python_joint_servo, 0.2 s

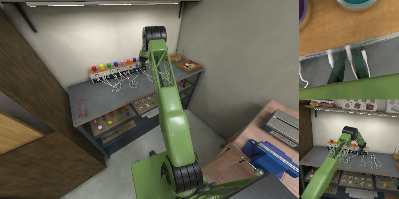R joints 7 52 75 17 27 -31, 1132 -91 32, 46 8 -88, 18 -98 0, 24. Torso joints 584. Base. Camera 17 169 648, 67 -23 -71, -32 -95 0
arm.servo_j([0.115, 0.913, 1.311, 0.301, 0.467, -0.534])
arm.gripper.move(0.024)
torso.move(0.584)
base.move(0.000, 0.000, 0.000)

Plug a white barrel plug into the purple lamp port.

arm.servo_j([0.117, 0.895, 1.326, 0.303, 0.470, -0.537])
